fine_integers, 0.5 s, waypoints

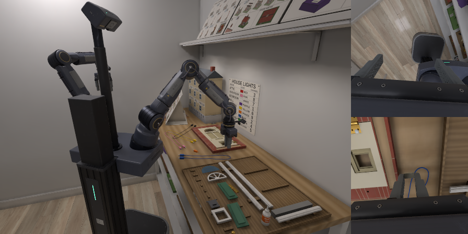R 246 -598 942, 0 0 -100, -82 -57 0, 21. L 322 310 1230, 0 0 -100, 0 -100 0, 110. Base. Camera -807 -672 1471, 89 34 -32, 34 -94 -3
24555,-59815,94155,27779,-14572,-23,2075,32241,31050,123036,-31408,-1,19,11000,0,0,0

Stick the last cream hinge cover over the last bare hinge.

36158,-61725,93482,27793,-14563,45,0,32266,31048,123032,-31405,-1,29,11000,-5,4,4
